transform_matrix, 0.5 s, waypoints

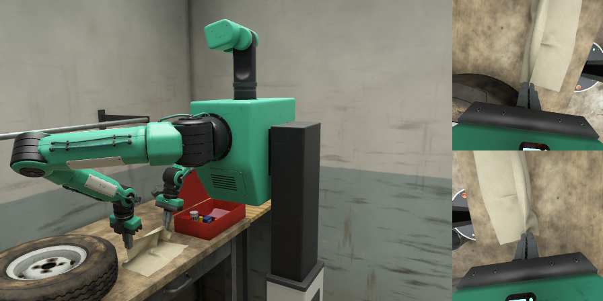R 487 -79 90, 8 20 -98, 99 8 10, 2. L 474 139 93, 12 -18 -98, -99 -9 -10, 2. Base. Camera -490 971 656, 53 -83 -17, -84 -54 -2
right matrix: -0.099 0.992 0.081 0.487 0.977 0.081 0.197 -0.079 0.189 0.099 -0.977 0.090; gripper: 0.002
left matrix: 0.068 -0.991 0.117 0.474 -0.980 -0.089 -0.180 0.139 0.188 -0.103 -0.977 0.093; gripper: 0.002
base: 0.000 0.000 0.000

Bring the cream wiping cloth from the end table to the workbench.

right matrix: -0.122 0.971 0.204 0.453 0.975 0.079 0.207 -0.086 0.185 0.224 -0.957 0.065; gripper: 0.000
left matrix: 0.044 -0.969 0.241 0.440 -0.982 -0.086 -0.166 0.131 0.182 -0.230 -0.956 0.067; gripper: 0.001
